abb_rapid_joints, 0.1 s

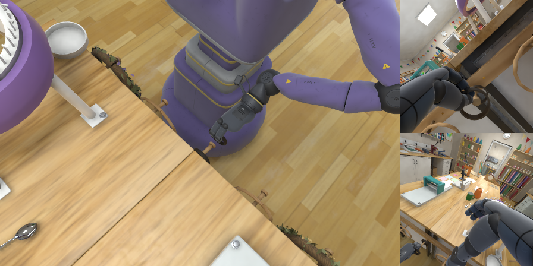R joints 121 8 -68 108 79 -95 104, 393 79 1193, -1 33 -94, 100 7 1, 83, tips 17 -11 104, 26 92 107, 7 92 107. L joints 35 66 -88 127 -38 -66 106, 392 274 736, 43 1 -90, -90 0 -43, 0, tips 17 -38 105, 26 -46 106, 7 -46 106. Torso joints 285. Camera 718 424 1508, -34 -23 -91, -69 72 8
T_ROB_R: MoveAbsJ [121.3,8.0,-68.2,108.4,79.1,-95.3,103.7], vmax, fine, tool0;
T_ROB_R: g_MoveTo 82.6;
T_ROB_R: Set_thumb [16.7,-10.9,104.2];
T_ROB_R: Set_index [26.3,91.8,106.6];
T_ROB_R: Set_middle [7.2,91.8,106.6];
T_ROB_L: MoveAbsJ [34.8,65.8,-88.1,127.0,-37.9,-66.3,106.2], vmax, fine, tool0;
T_ROB_L: g_MoveTo 0.0;
T_ROB_L: Set_thumb [17.1,-38.1,104.9];
T_ROB_L: Set_index [26.3,-45.7,105.8];
T_ROB_L: Set_middle [7.2,-45.7,105.8];
Set_torso [285.3];

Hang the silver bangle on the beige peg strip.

T_ROB_L: MoveAbsJ [36.1,63.8,-86.9,123.2,-36.1,-63.9,106.0], vmax, fine, tool0;
T_ROB_L: Set_thumb [18.1,-44.7,102.6];
T_ROB_L: Set_index [26.3,-40.6,103.7];
T_ROB_L: Set_middle [7.2,-43.5,104.8];
